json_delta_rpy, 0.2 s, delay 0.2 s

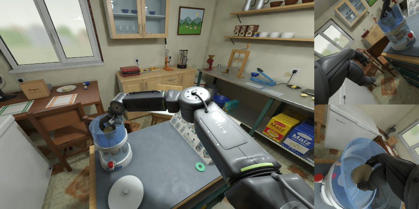R 631 -10 237, -1 -2 -100, 69 72 -2, 49, tips 12 10 105, 20 72 105, 5 71 105, -8 34 53, -18 33 48. L 460 349 261, 28 -12 -95, -87 39 -31, 40, tips 12 -13 104, 20 -66 105, 5 -65 105, -9 -33 56, -18 -32 50. Base. Head -26 32. Camera 134 -38 668, 76 -37 -53, -44 -90 0

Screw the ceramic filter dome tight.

{"right": {"position": {"x": 0.4, "y": -0.2, "z": -0.3}, "rotation": {"roll": 0.1, "pitch": -0.2, "yaw": -23.5}, "grip": 0.42, "ring": {"ring_x": 0.0, "ring_y": 0.0, "ring_z": -1.0}, "little": {"little_x": -0.1, "little_y": 0.1, "little_z": -1.2}}}
